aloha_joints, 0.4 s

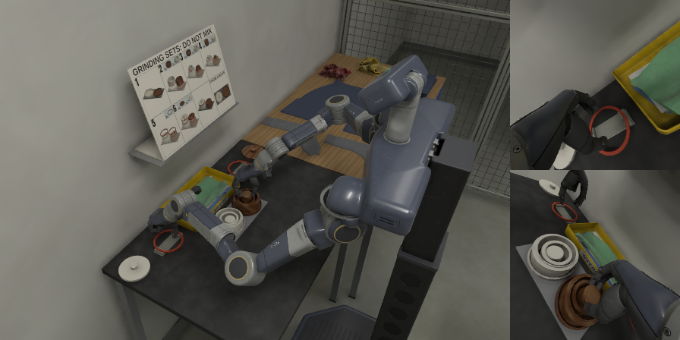R joints 35 77 -103 93 49 -50 49, 534 -65 73, -1 0 -100, 91 42 -1, 32, tips 15 20 124, 24 67 125, 5 67 125, -10 43 56, -22 42 51. L joints 31 57 -60 58 36 -59 19, 681 237 61, 0 0 -100, -100 1 0, 51, tips 15 -14 124, 24 -80 125, 6 -80 125, -10 -40 66, -21 -39 60. Torso joints 604. Base. Camera -92 982 1170, 38 -68 -63, -87 -49 1
[0.545, 1.001, -1.053, 1.020, 0.627, -1.024, 0.334, 0.54, 0.015, -0.014, 0.124, 0.024, -0.080, 0.125, 0.006, -0.080, 0.125, -0.010, -0.040, 0.066, -0.021, -0.039, 0.060, 0.605, 1.346, -1.806, 1.617, 0.850, -0.869, 0.857, 0.33, 0.015, 0.020, 0.124, 0.024, 0.067, 0.125, 0.005, 0.067, 0.125, -0.010, 0.043, 0.056, -0.022, 0.042, 0.051, 0.604, 0.000, 0.000, 0.000]

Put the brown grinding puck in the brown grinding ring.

[0.546, 1.001, -1.053, 1.021, 0.626, -1.025, 0.335, 0.54, 0.015, -0.013, 0.124, 0.024, -0.080, 0.125, 0.006, -0.080, 0.125, -0.010, -0.040, 0.066, -0.021, -0.039, 0.059, 0.607, 1.330, -1.815, 1.615, 0.816, -0.863, 0.868, 0.18, 0.018, 0.055, 0.113, 0.021, 0.050, 0.120, 0.005, 0.051, 0.119, -0.010, 0.043, 0.056, -0.021, 0.041, 0.052, 0.604, 0.000, 0.000, 0.000]
